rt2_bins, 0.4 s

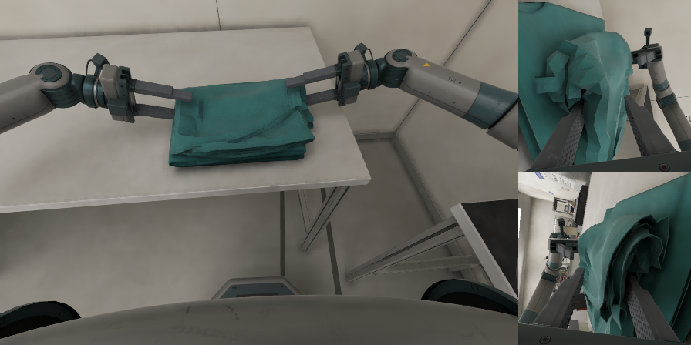R 617 -114 97, -3 98 -22, 6 -22 -97, 56. L 576 154 103, 7 -95 -31, -8 -32 95, 56. Base. Head -3 57. Camera 125 -3 493, 54 -3 -84, -5 -100 0

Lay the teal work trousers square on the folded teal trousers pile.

0 121 125 124 128 128 128 142 128 128 128 128 128 128 144 128 128 128 128 128
